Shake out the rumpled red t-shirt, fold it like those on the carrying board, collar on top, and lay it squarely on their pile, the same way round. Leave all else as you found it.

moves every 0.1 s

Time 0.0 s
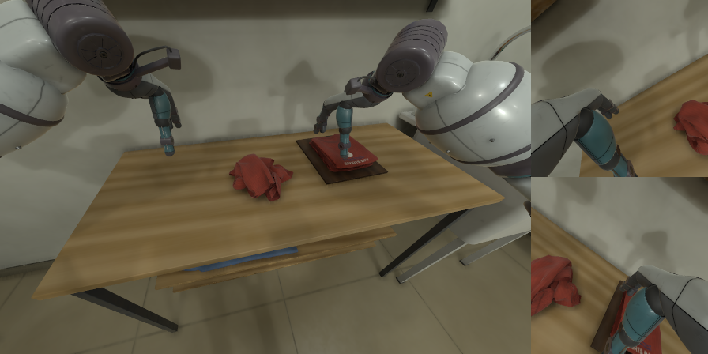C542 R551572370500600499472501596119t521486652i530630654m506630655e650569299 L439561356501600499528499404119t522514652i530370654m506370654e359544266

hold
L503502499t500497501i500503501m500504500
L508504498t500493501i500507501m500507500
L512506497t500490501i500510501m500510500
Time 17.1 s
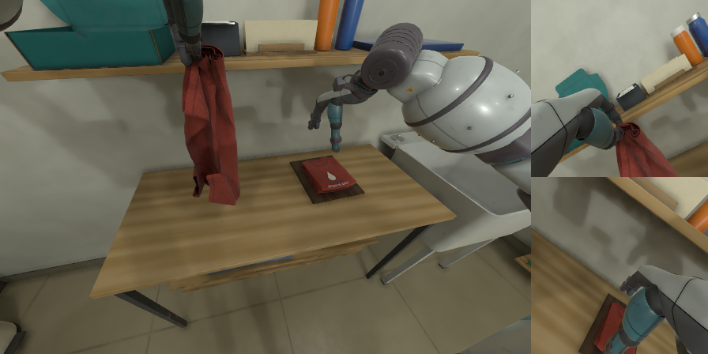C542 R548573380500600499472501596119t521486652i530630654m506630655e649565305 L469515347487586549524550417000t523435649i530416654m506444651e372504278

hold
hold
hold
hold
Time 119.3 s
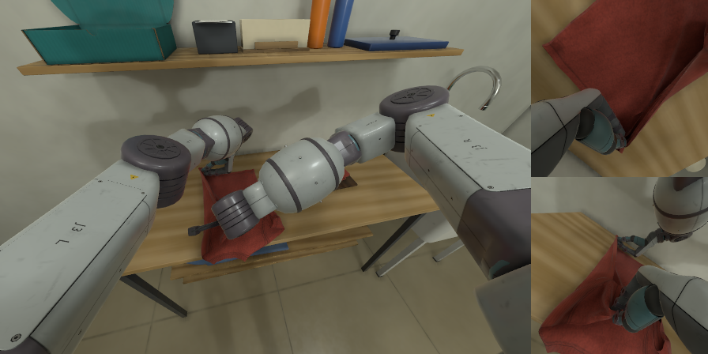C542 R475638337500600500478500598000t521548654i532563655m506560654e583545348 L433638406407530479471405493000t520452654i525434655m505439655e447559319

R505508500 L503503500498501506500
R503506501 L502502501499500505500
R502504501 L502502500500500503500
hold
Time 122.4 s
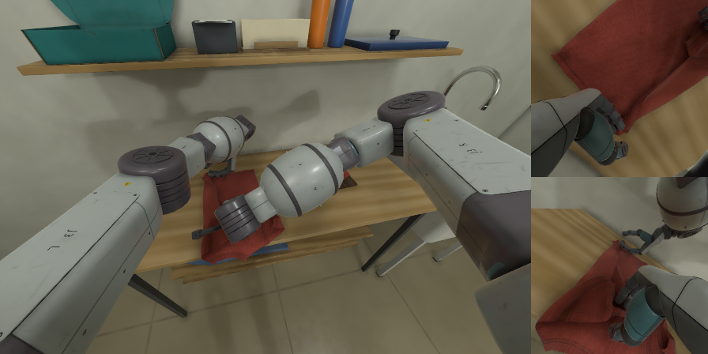C542 R475642337500600500478500598043t521526653i530589655m506590654e584548348 L436636407408534480467406493025t521465653i530419654m506418654e447564318

R501498500 L503494500502500491500m500501500
R501497499 L504492501502500489500m500502500
R501494500 L506492501502500489500
R501493500 L507492501502500489500
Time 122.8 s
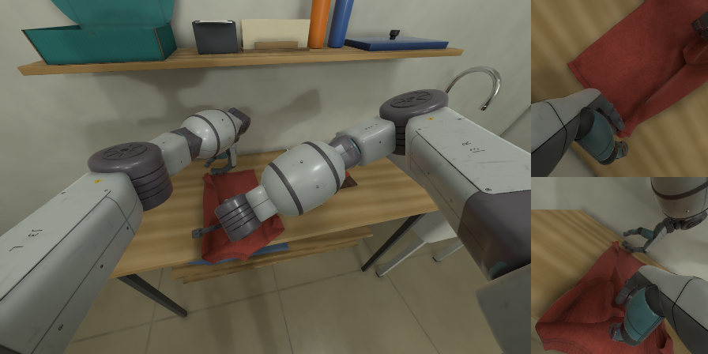C542 R476640337500600500478500598042t521527653i530589655m506590654e584547348 L439633407414546481455411490024t521464653i530420654m506419654e437561318

R501491500 L507493502502500489500
R501490500 L507493502502500489500
R502490501 L507494501502500489500
R503491501 L507495501503500489500
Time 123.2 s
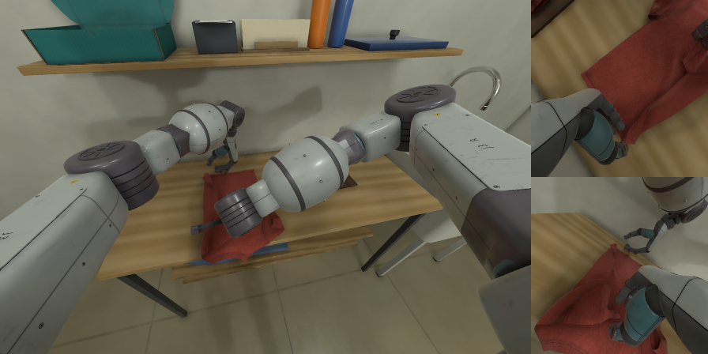C542 R476636337500600500478500598042t521527653i530589655m506590654e586545347 L443631408424562483439422487024t521464653i530420654m506420654e429560316

R503492501 L506496501503499488500
R502493500 L506496501502500488500
R503494501 L505496502502500488500
R505495501 L506496502502500487500
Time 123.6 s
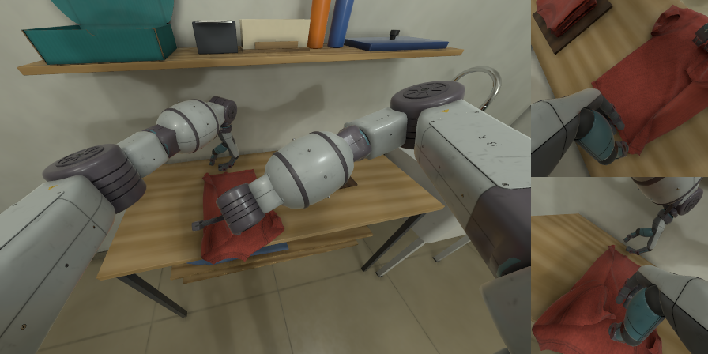C542 R478633337500600500478500598042t521527653i530589655m506590654e588543347 L446629409434574486428433484024t521464653i530420654m506420654e422561314

R507496501 L506496501503500487500
R509497502 L507496501503500487500
R513497503 L506496501502500488500e487503495
R515497503 L507497501502500488500e487503495
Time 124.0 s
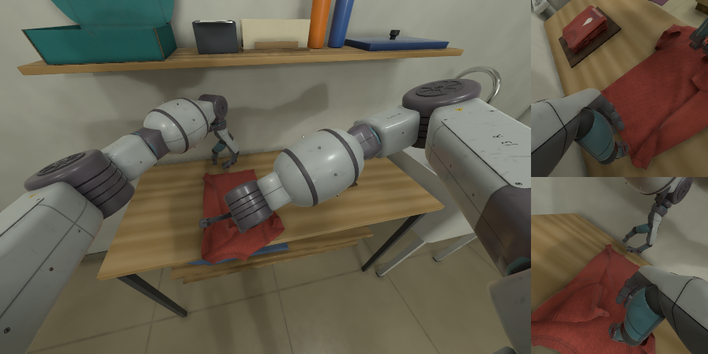C542 R483631338500600500478500598042t521527653i530589655m506590654e593541346 L450627410452587489415450481024t521464653i530420654m506420654e416563311

R517497503e519494494 L507497501503500488500
R518497503e521494493 L506498501503500487500
R520497505e524495491 L507496502502500487500
R522498505500500500500e526497489 L506499501502500487500
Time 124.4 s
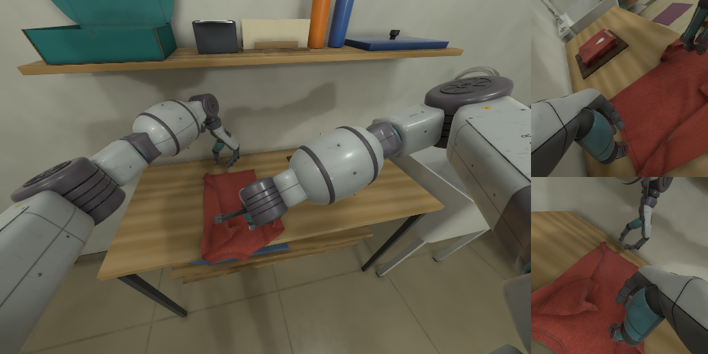C542 R491630340500600500478500598042t521527653i530589655m506590654e602539342 L454626410469595493407468480024t521464653i530420654m506420654e411566309

R524498505e527495488 L508498502503500487500
R525499505 L507499501503500488500
R525500505 L507500501502500488500
R524498505 L506498502502500488500
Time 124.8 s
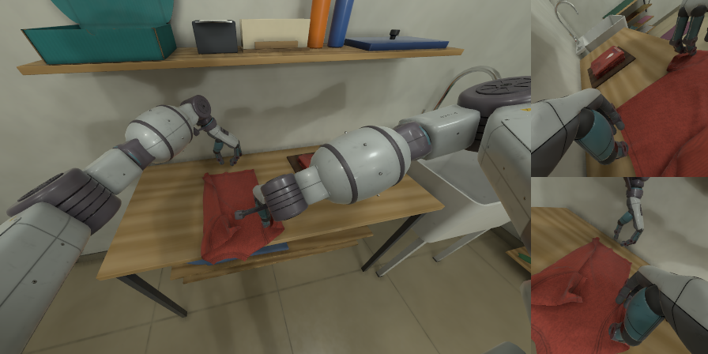C542 R502629343500600500478500598042t521527653i530589655m506590654e615538337 L457625411487599497403487478024t521464653i530420654m506420654e407571306

R515499503 L505500501501500492500
R505500501
hold
hold
